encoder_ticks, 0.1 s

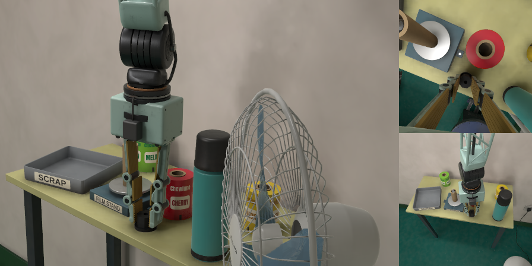R joints -28 65 100 1 16 -167, 712 371 35, 0 0 -100, 25 -97 0, 33. Torso joints 225. Camera -95 -478 590, 71 63 -31, 67 -74 3
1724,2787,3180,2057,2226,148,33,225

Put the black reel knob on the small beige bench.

1724,2787,3180,2057,2226,148,58,225
